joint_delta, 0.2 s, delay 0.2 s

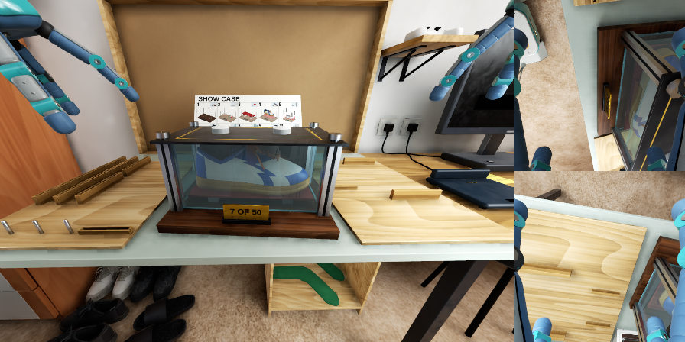R joints 91 90 -69 124 110 -93 5, 360 -332 262, 1 -1 -100, 63 77 0, 126, tips 0 -73 123, 73 0 123, 0 72 124, -73 0 123. L joints 82 74 -59 128 -85 78 110, 405 202 237, 23 -23 -95, 80 60 5, 126, tips 0 73 123, 73 0 123, 0 -73 123, -73 0 123. Torso joints 387. Base. Head -5 23. Camera 170 -8 254, 92 -8 -39, -8 -100 0

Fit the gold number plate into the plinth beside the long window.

done
